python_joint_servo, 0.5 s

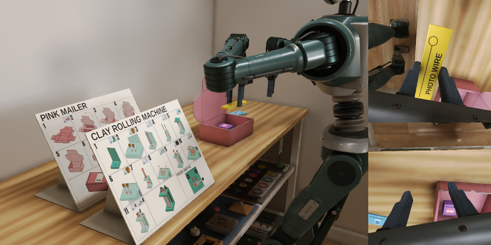R joints 51 62 -55 135 77 -101 56, 319 -232 199, 1 0 -100, -18 98 0, 60. L joints 73 46 -72 130 85 -102 -16, 336 153 233, 0 1 -100, 99 -13 0, 31. Torso joints 467. Base. Camera -151 1412 570, 46 -84 -30, -87 -49 2
right.servo_j([0.888, 1.082, -0.958, 2.365, 1.338, -1.769, 0.980])
right.gripper.move(0.060)
left.servo_j([1.280, 0.803, -1.257, 2.261, 1.480, -1.785, -0.287])
left.gripper.move(0.031)
torso.move(0.467)
base.move(0.000, 0.000, 0.000)

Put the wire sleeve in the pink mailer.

right.servo_j([0.889, 1.081, -0.958, 2.366, 1.338, -1.771, 0.983])
left.servo_j([1.280, 0.805, -1.256, 2.263, 1.481, -1.785, -0.287])
left.gripper.move(0.029)
base.move(-0.001, -0.050, 0.002)
